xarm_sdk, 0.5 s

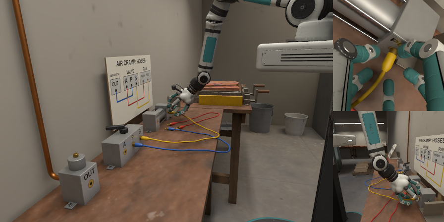R 668 -73 60, 63 21 -75, 8 -98 -21, 49, tips 0 -33 147, 31 -10 146, 19 26 146, -19 26 147, -32 -10 147. Base. Camera -12 891 380, 58 -77 -27, -80 -60 -4
arm.set_servo_cartesian([667.8, -72.7, 60.0, -164.4, -39.2, -5.6])
arm.set_gripper_position(262)
arm.move_thumb(0.0, -32.7, 146.5)
arm.move_index(31.5, -10.2, 145.7)
arm.move_middle(18.7, 25.9, 146.2)
arm.move_ring(-19.0, 26.4, 146.9)
arm.move_little(-31.7, -10.3, 146.7)
base.move(0.0, 0.0, 0.0)

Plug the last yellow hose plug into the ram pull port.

arm.set_servo_cartesian([642.5, -58.7, 85.1, -164.3, -39.9, 5.2])
arm.set_gripper_position(264)
arm.move_thumb(0.0, -32.8, 146.5)
arm.move_index(48.5, -16.1, 149.0)
arm.move_middle(18.4, 25.4, 146.2)
arm.move_ring(-19.6, 26.8, 147.1)
arm.move_little(-31.1, -10.3, 146.7)
base.move(0.4, 0.1, 0.0)
